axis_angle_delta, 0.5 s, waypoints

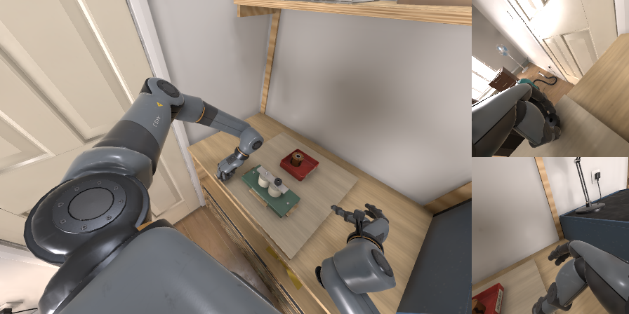R 492 -145 169, 70 41 -58, 50 -87 0, 85, tips 17 -4 124, 28 97 125, 6 97 124, -13 40 67. L 460 314 42, -1 0 -100, 85 -53 -1, 22, tips 17 -26 124, 25 -66 125, 6 -65 125, -13 -40 66. Base. Camera 117 43 639, 57 37 -73, 55 -84 0

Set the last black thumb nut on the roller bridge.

right position: 0.0 0.1 0.0; gripper: 8.5; thumb: 0.0 0.0 0.0; index: 0.0 0.0 0.0; middle: 0.0 0.0 0.0; ring: 0.0 0.0 0.0
left position: 0.0 0.0 3.3; rotation: 0.00 0.01 1.00 4.4; gripper: 0.6; thumb: 0.2 -1.7 -0.5; index: -0.1 1.0 -0.3; middle: 0.0 0.7 -0.3; ring: 0.0 0.0 -0.5
base: 0.0 0.0 0.0
